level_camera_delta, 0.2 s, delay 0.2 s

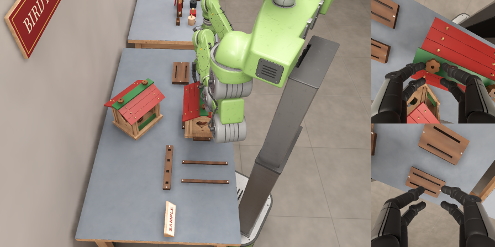R 135 1054 1408, 0 100 0, -42 0 91, 32, tips 18 -24 146, 18 24 146, -18 24 147, -18 -24 146. L 87 1024 1077, 0 100 0, 36 -1 -93, 32, tips 18 24 147, 18 -24 146, -18 -23 147, -18 23 146. Base. Camera 1254, 1 78 62, 100 -1 0

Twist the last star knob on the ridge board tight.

R500500500500500500501t500500500i500500500m500500500r500500500 L512499489500391501499i500500500m500500500r500500500 B500500500
